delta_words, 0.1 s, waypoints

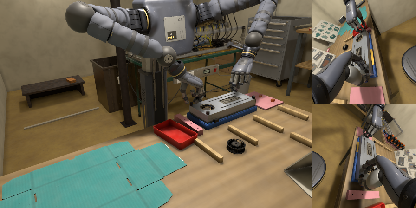R 128 389 846, 0 100 0, 98 0 19, 20, tips 15 29 124, 23 64 126, 6 64 125, -10 40 66, -22 39 60. L 350 389 972, 0 100 1, 65 -1 76, 20, tips 15 -29 124, 24 -64 125, 6 -64 125, -10 -40 66, -21 -39 60. Base. Camera 468, -2 43 90, 100 4 0

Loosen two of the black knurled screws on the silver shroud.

R left 1 down 1 away 1 cw 10 close 1t500500500i500500500m500500500r500500499l500499499 L left 1 away 1 cw 11 open 1t500500500i500500500m500500500r500500500l500500500
